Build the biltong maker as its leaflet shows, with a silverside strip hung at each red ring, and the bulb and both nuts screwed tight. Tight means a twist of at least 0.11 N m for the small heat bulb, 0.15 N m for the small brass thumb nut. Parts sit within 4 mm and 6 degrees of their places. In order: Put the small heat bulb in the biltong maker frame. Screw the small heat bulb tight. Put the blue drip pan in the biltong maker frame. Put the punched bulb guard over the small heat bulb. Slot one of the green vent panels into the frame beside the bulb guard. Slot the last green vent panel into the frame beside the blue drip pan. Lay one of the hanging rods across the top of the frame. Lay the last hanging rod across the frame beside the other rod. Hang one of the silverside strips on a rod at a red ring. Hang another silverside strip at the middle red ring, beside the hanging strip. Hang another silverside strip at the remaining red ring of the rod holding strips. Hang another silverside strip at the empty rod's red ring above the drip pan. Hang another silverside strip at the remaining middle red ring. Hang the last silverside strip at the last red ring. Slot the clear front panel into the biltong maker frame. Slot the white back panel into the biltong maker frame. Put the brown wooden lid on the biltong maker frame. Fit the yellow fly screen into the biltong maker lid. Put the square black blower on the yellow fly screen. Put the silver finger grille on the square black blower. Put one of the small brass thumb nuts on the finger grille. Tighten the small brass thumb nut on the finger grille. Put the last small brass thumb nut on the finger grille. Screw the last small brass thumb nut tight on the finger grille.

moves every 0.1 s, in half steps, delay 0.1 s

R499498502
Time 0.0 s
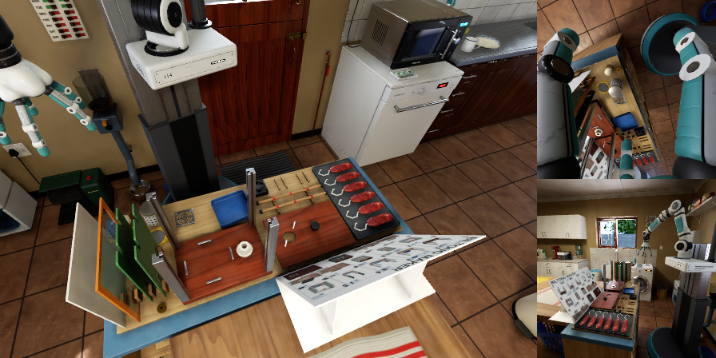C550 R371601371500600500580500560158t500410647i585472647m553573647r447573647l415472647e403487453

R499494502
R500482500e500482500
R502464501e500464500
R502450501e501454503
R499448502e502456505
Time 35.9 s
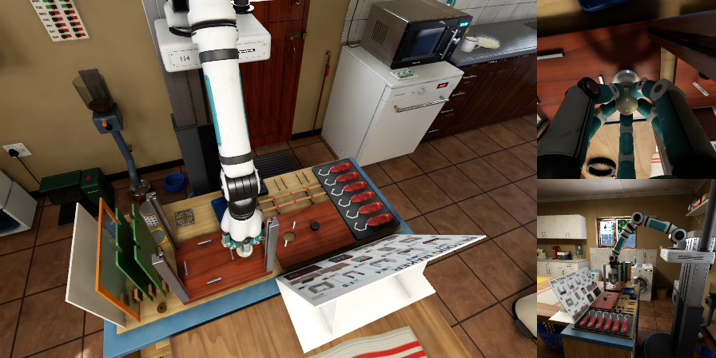C550 R484665332500600500574500432023t500480647i518493647m512515647r488515647l482494647e466517386

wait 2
Rt500504498i494503497m495495497r504495497l506502497
Rt500501500i499500500m500499500r500499500l501500500
Rt500499500i501500500m500501500r500501500l499500500
R498498500m500501500r500501500
Rt500499499i501500499m500501499r500501499l499500499
Rm501501500r499501500
Rt500497500i503499500m502503500r497503500l496499500
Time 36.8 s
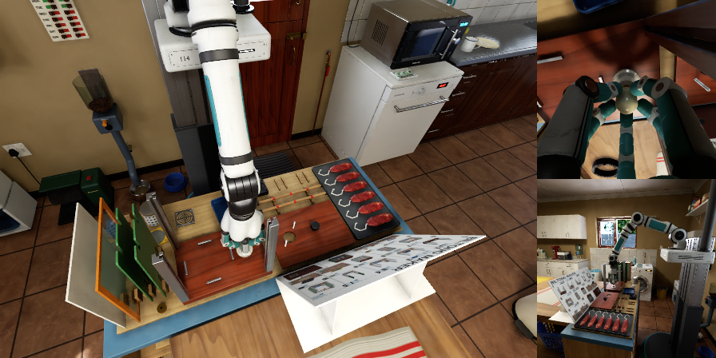C550 R484665332500600500572500431027t500478647i521492647m513517647r488517647l480493647e466517386

Rt500496500i503499500r498503500l497499500
Rt500497500
Rt500500499i501500500r499502500l499500500
R498498502500482500500t500501500i500501500m500501499
R498498502500446500500
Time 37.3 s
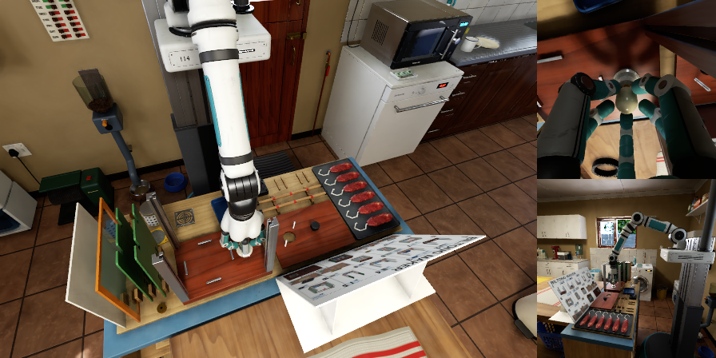C550 R484665332500600500573500432034t500475646i524491647m515519647r485520647l477492646e466517386

R498498502500416500500r500500499
R498498502500404498500
R498498502500404498500
R498498502500404500500
R498498502500404500500
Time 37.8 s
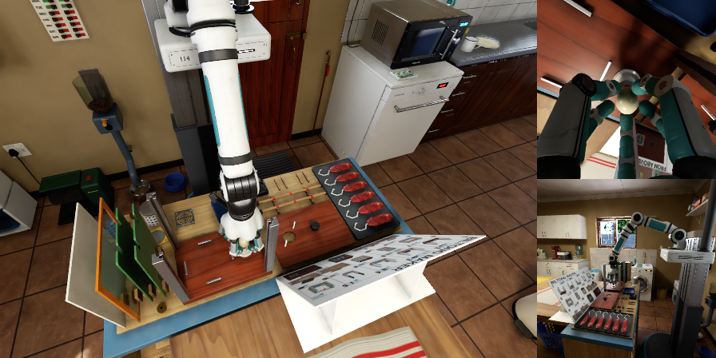C550 R484665332500600500600500503034t500475647i523492647m515520646r485520646l477492646e466517386

R498498502500404500500
R498498502500404500500
R498498502500404500500
R498498502500406500500
R498498502500406500500
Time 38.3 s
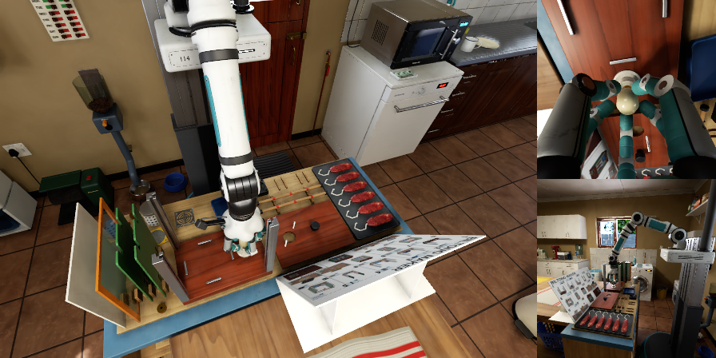C550 R484665332500600500561500580034t500475647i523492647m515520646r485520646l477492646e466517386

R498498502500404500500
R498498502500404498500
R498498502500422498500
R498498502498458500500
hold
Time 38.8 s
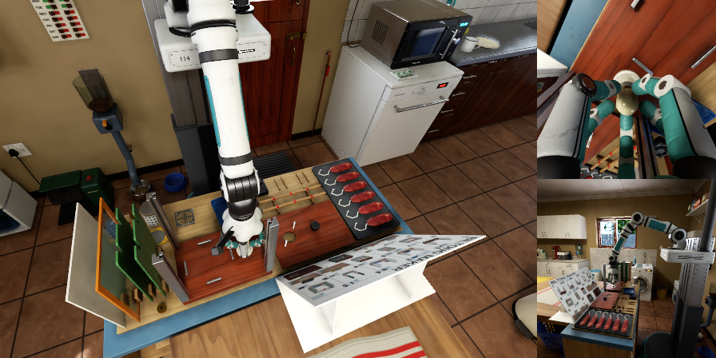C550 R484665332500600500487500599034t500475647i523492647m515520646r485520646l477492646e466517386

hold
hold
Rt500503500i496501500m498498500r501498501l503501500
Rt500505500i495502500m497497500r502497501l504502500
Rt500505500i494502500m497497500r503496500l504502500
Rt500505500i494502500m497496500r504495500l505502500
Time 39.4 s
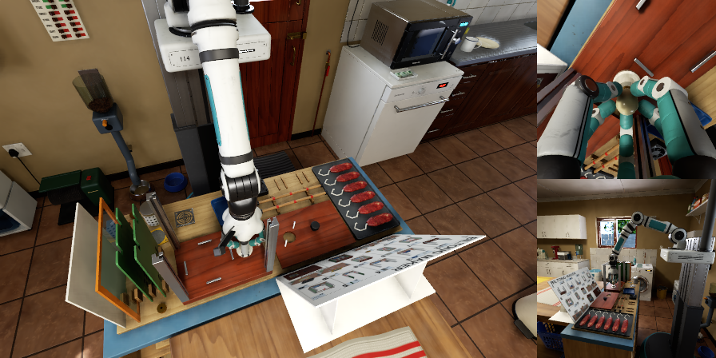C550 R485665332500600500485500599027t500480647i520493647m513518647r487518647l480494647e466517386

Rt500505500i499501499m501500500r502497499l505501500
Rt500502498i495502497m498497498r503496497l503501498
Rt500505496i490503494m495493495r506492494l508502495
Ri490503495r505493495
R498498502500518500500t500505498m495494497l507502497
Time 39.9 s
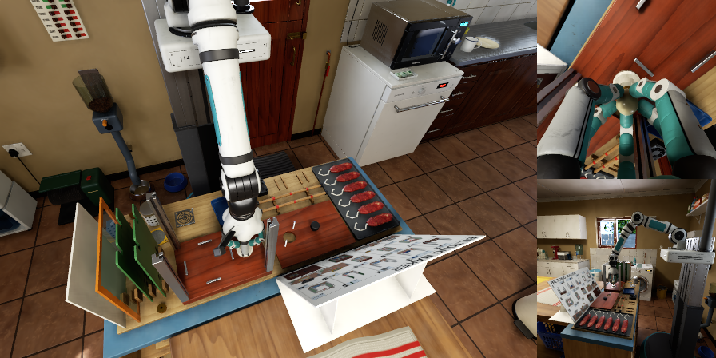C550 R485665332500600500485500599024t500481646i519494647m512517646r488517646l482494646e466517386

R498498502500556500500r505494497
R498498500500572500500
R498498500500558498500r505493496l507503496
R498498502500540498500t500506497i490504495m494493496r506492495l508503495
R498498502500532500500i489504495m494492495r506491495l509503495
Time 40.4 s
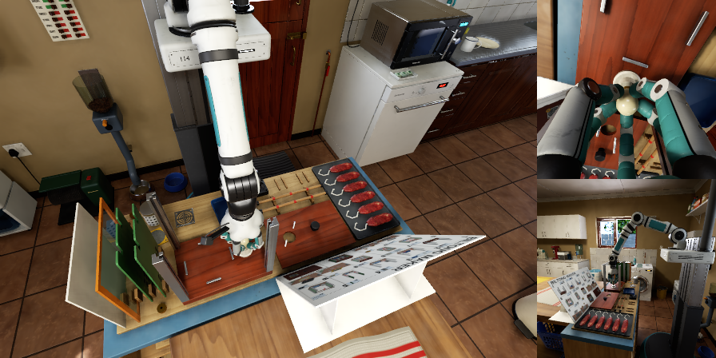C550 R484665332500600500529500596024t500481646i518494647m512517646r488517647l482494646e466517386

R500498502500530500500
R500498502500532500500
R498498502500544500500t500507497i489505494m493492495r506491495
R500498502500568500500i488505494l510503495
R500498502500588500500
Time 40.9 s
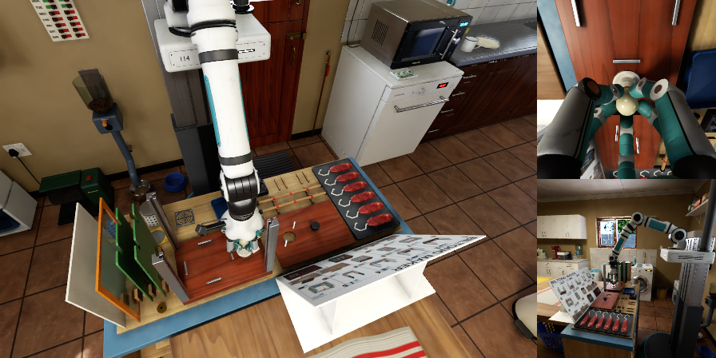C550 R484665332500600500561500579024t500482646i518494647m512517646r488516646l482494646e466517386

R500498500500594500500
R500498500500596500500
R500498500498596500500
R500498500498596500500
R500498500500596500500
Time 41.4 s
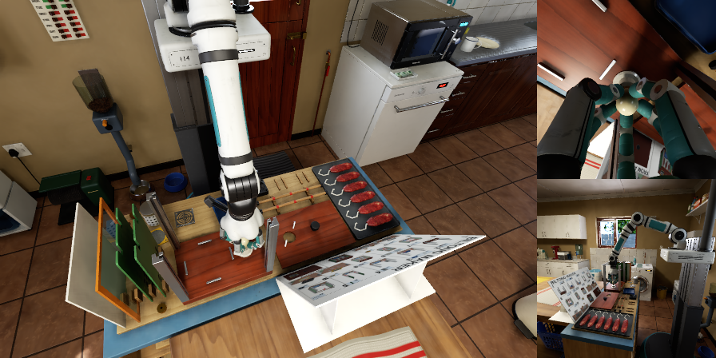C550 R484665332500600500600500504024t500481646i518494647m512516646r488516646l482494646e466517386

R500498500500596498500
R500498500498596500500
R500498498498578500500
R500498498500540500500
R500498498500512498500
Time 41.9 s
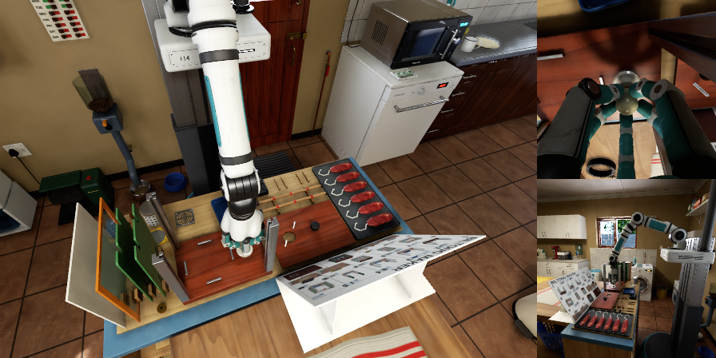C550 R484665332500600500574500432024t500481647i518494647m512516646r488516646l482494646e466517386

hold
hold
R498498502500500500500
hold
hold
hold
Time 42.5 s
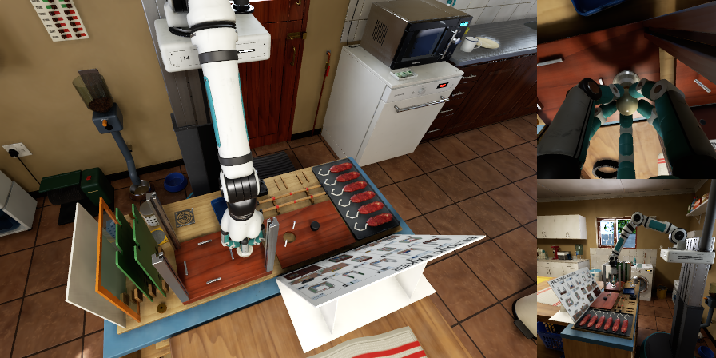C550 R484665332500600501572501430024t500481647i518494647m512516646r488516646l482494646e466518386

R498498502
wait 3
Rt500506497i491504496m495494497r505494497l507503497
Rt500502499i497501499m498498499r502498499l502501499
Rt500499500i501500500m501500500r500500499l500499500
Rr500500499l499500500
Rt500499500m500501500r500501500
Rt500499500i501500500m500501500r499501500l499500500
Rt500497500i503499500m502503500r498502500l497499500
Ri504499499m502503499r498502499l497499499
Rt500497500m501502500r499502500
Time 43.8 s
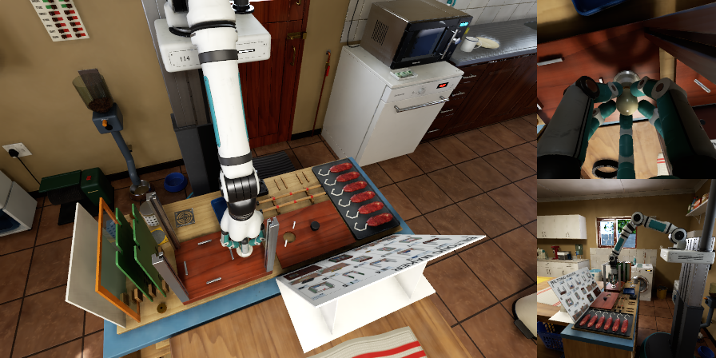C550 R484665333500600501572501431030t500478647i521493647m514519646r486519646l479493647e466517386

Rr500501500l499500500
R498498502500494500500m500499500
R498498500498460500500m500499500
R500498498498424500500
R500498500500406500500
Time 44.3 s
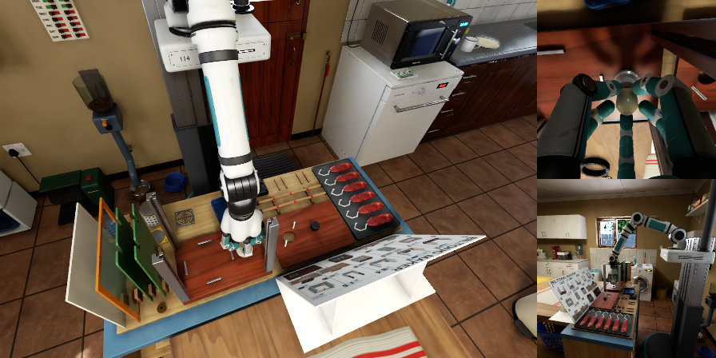C550 R484665332500600500584500446033t500476647i524492646m515520646r485520646l477493646e466517386

R500498500500404500500i499500500
R498498502500404500500
R498498502500404500500
R498498502500404500500
R498498502500404498500
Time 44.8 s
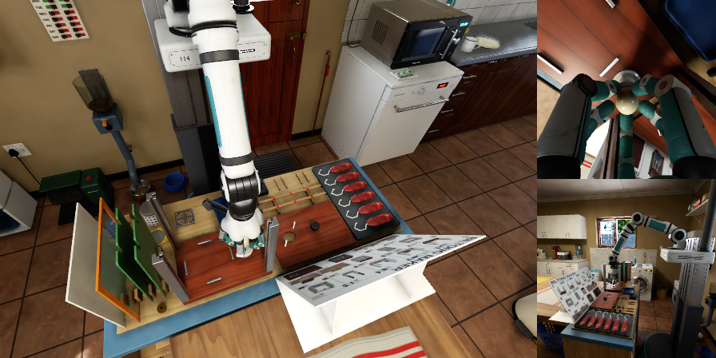C550 R485665332500600500595500531033t500476647i523492646m515520646r485520646l477493646e466518386

R498498502500404498500
R498498502500404500500
R498498502500404500500
R498498502500406500500
R498498502500406500500
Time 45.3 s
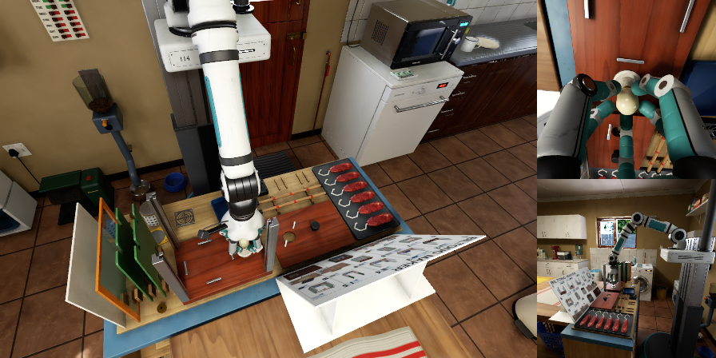C550 R485665332500600501536500593033t500476647i523492646m515520646r485520646l477493646e466518386

R498498502498410500500
R498498502500442498500
hold
R498498500500498500500
hold
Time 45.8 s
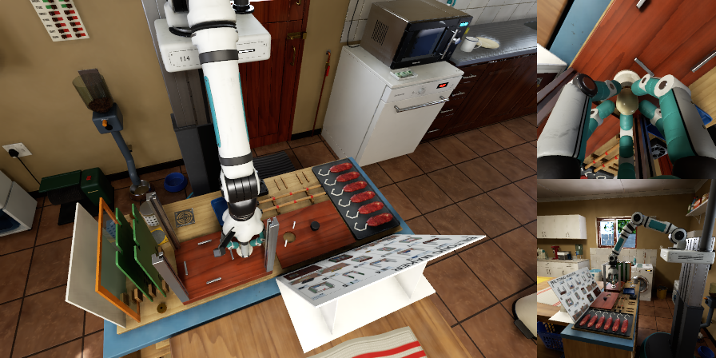C550 R485665332500600501485499599033t500476647i523492646m515520646r485520646l477493646e466518386

hold
Rt500502499i499501500m499499500r501499500l501500500
Rt500506499i496502500m497497500r503497500l504501500
Rt500505500m497497500
Rt500504500i495501500m497496500r503496500l504501500
Ri495501500m501500500r499500500l505502500
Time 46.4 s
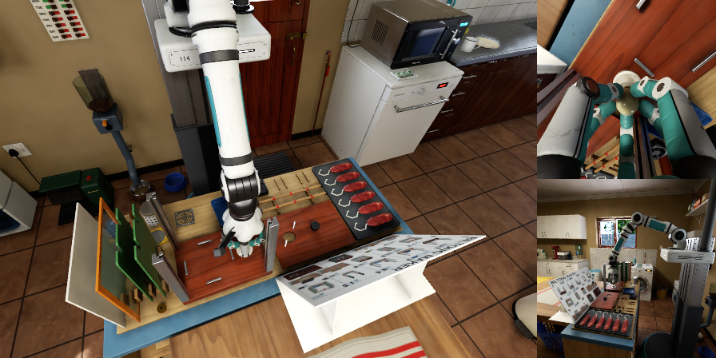C550 R485665332500600500485500599027t500480647i520494647m513518647r487518647l480493646e466518386

Rt500499500i500500499m501500500
Rt500503499i496501498m497496498r503496498l503501498
Rt500506497i491503495m493491495r506492496l508502495
R498500502500506500500m494492496l507502496
R498498502500538500500
R498498502500574500500
R498498502498592500500m494493496l507503496
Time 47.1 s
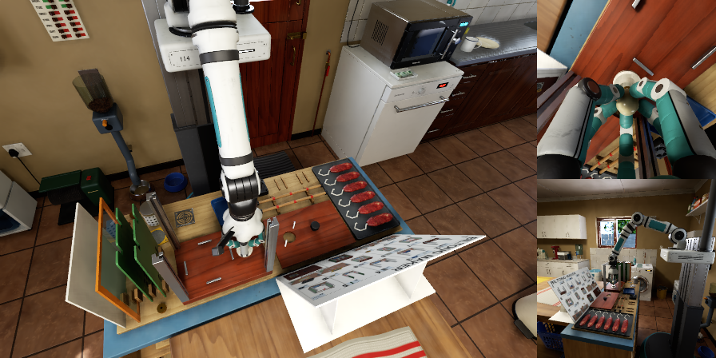C550 R485665332500600500497500600024t500482646i519494647m513517647r488516646l482494646e466518386

R498498502498596500500t500506497i491503495m493492495r505493496l508503495
R498498502500596500500i489504495m493491495r506492496l509503495
R498498502500596500500t500507496i489504494r506492495
R500498502500596500500
R500498502500596500500r506492495
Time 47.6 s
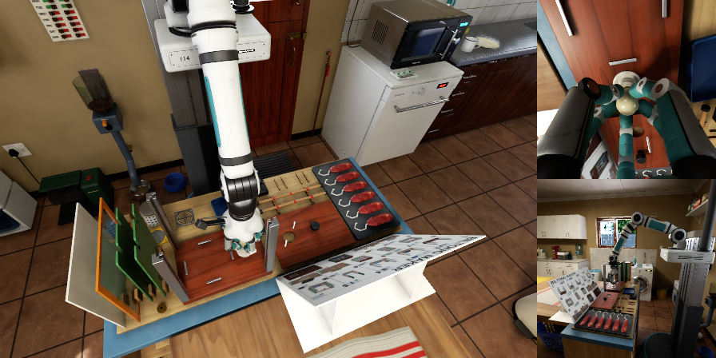C550 R484665332500600500574500567024t500482646i519494646m513517647r488516646l482494646e466518386

R500498500500596500500t500507497
R500498500500596500500
R500498500498596500500
R500498500498596500500
R500498500500596500500
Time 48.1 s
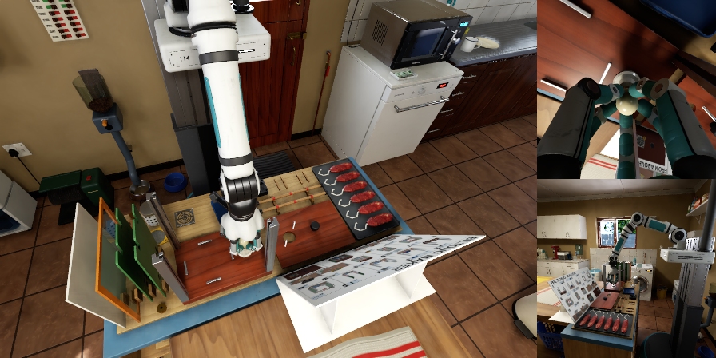C550 R484665332500600500597500476024t500481646i519493646m513516646r488516646l482494646e466518386

R500498500500590500500
R500498500500558500500
hold
hold
hold
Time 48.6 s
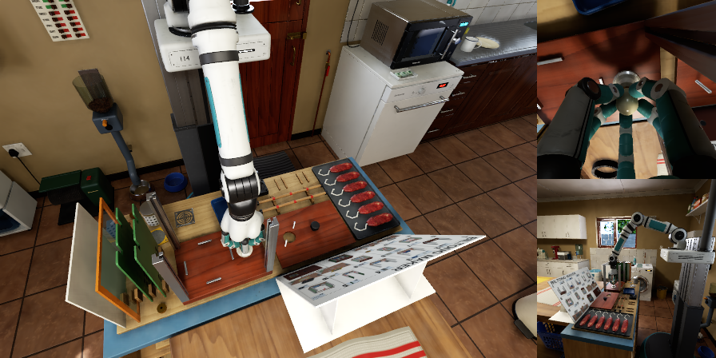C550 R484665332499600501572501431024t500481646i518493646m512516646r488515646l482493646e466518386

Rt500504498i495503497m496496498r503496498l504502498
Rt500501500i499500500m500499500r500499500l501500500
Rt500499500i501500500m500501500r500501500l499500500
Rm500501500r500501500
Rt500499499i501500499m500501499r500501499l499500499
Rm501501500r499501500
Rt500498500i503500500m502502500r498502500l497500500
Rt500498500r499502500
R498498502498480498500t500498500m501501500r500501500l498500500
R498498502498442498500t500499500
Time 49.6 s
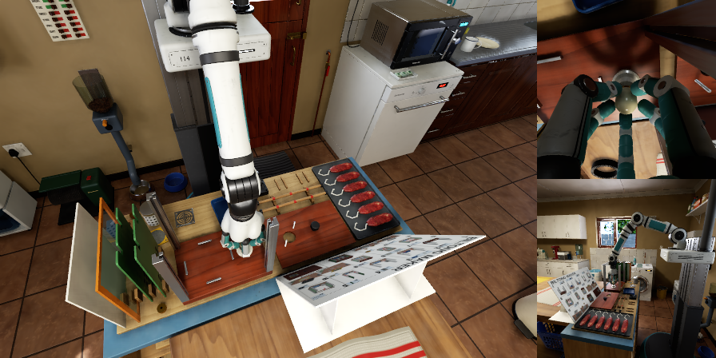C550 R485665332500600500573501431031t500477647i522492647m515519647r486518646l478492646e466518386

R498498502500414500500
R498498502500404500500m500501500r500501500
R498498502500404500500r500501501
R496498502500404500500l499500501
R498498502500404500500
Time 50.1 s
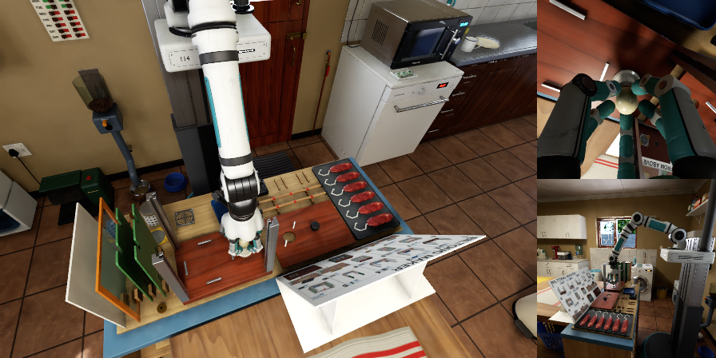C550 R485665332500600500600500496032t500476647i523492647m515519647r486519646l478492646e466518386

R498498502500404500500
R498498502500404500500
R498498502500404500500
R498498502500404500500
R498498502500404500500
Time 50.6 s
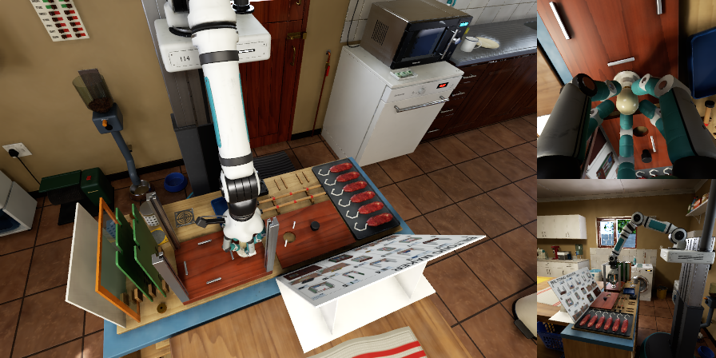C550 R484665332500600500566500575033t500476647i523492647m515520647r486519647l477492647e466518386

R498498502500404498500
R498498502500406498500
R498498502500426500500
R498498502498462500500
hold
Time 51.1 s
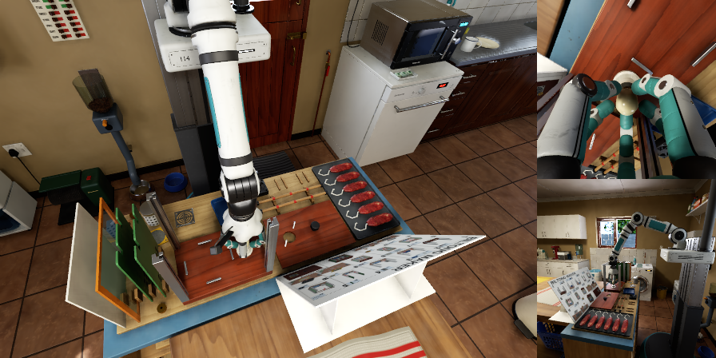C550 R484665332500600500489499599033t500476647i523492647m515520647r486519647l477492647e466518386

hold
R498498500
Rt500503500i497501500m498497500r502497500l504501500
Rt500505500i495502500m497496500r503496500l506502500
Rt500505500i495502500m497496500r503495500
Rt500505500i495502500m499500500r501499499l506502499
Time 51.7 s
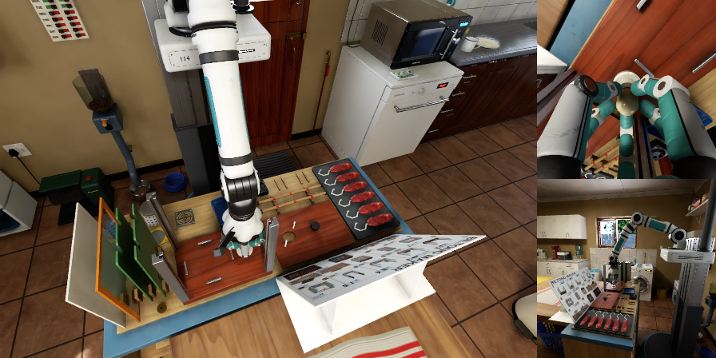C550 R485665332500600500485500599028t500478647i521493647m514518647r487518647l479493647e466518386

Rt500501500i498501499m498498499r502498499l503501499
Rt500503497i494502496m495494496r505494496l507502496
Rt500506496i489503494m492490494r508489494l511504494
Rt500507496i489504494m492490494r508489493l512504494
R498498502500522500500r508490494l511504494
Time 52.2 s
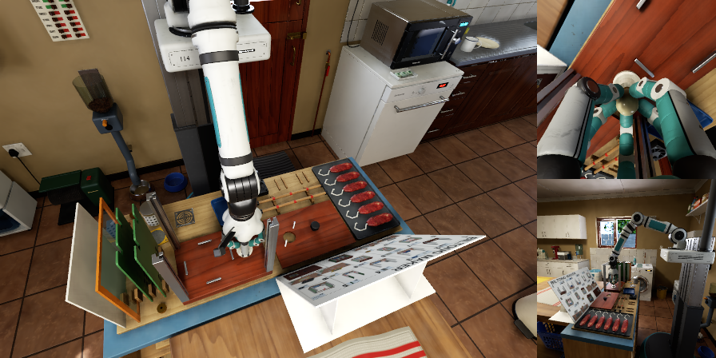C550 R485665332500600500485500599024t500481646i519494646m513517647r488516647l482494647e466518386

R498498502500558500500
R498498502500586500500
R498498502500596500500
R498498502500596500500
R498498502500596500500
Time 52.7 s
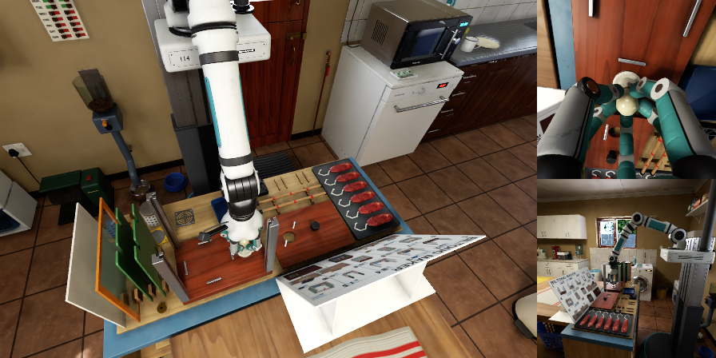C550 R484665332500600500547500588024t500481646i519493646m513516646r488516647l482494647e466518386

R498498502500596500500
R500498502500596500500
R500498500500596500500
R500498500500596500500
R500498500500596500500
